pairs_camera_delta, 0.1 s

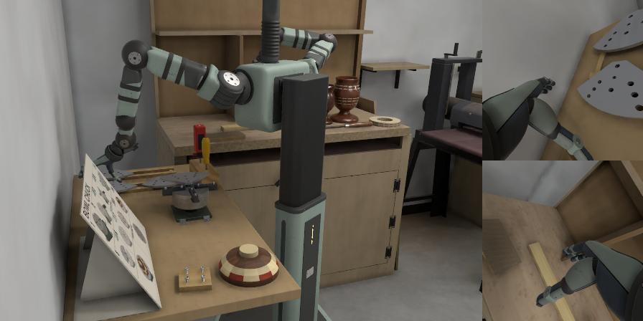R 55 -353 2099, 0 94 33, -63 -26 73, 81, tips 13 -10 103, 18 89 104, 3 90 105, -11 90 102. L -500 74 1603, -9 94 33, 98 15 -16, 81, tips 12 31 89, 18 -110 89, 3 -110 90, -10 -111 88. Base. Camera 654, 1 -95 -32

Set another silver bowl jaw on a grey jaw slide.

R: position x=+0 y=+0 z=+0 | L: position x=-2 y=+0 z=+30 rotation rx=+0.5 ry=+15.6 rz=+4.7 thumb thumb_x=+1 thumb_y=+0 thumb_z=+0 index index_x=+0 index_y=-1 index_z=-1 middle middle_x=+0 middle_y=+0 middle_z=+0 ring ring_x=+0 ring_y=+0 ring_z=+0 | base forward=+0 left=+0 turn_left=+0.0
